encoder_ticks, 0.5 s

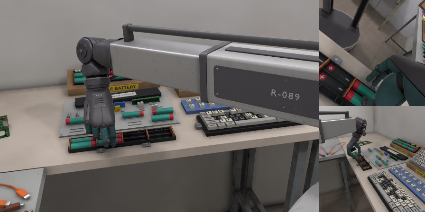R joints -23 87 227 16 -104 -137, 640 279 20, 23 -8 -97, -92 32 -24, 31, tips 15 23 122, 24 69 123, 6 69 123, -8 31 78, -18 32 69. Torso joints 592. Base. Camera -117 513 494, 80 -41 -44, -47 -88 -4
1791,3036,227,2227,867,491,31,15,23,122,24,69,123,6,69,123,-8,31,78,-18,32,69,592,0,0,2048

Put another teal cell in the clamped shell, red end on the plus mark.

1827,3056,203,2308,920,523,28,15,26,122,24,69,123,6,69,123,-8,31,78,-18,33,71,592,0,0,2048
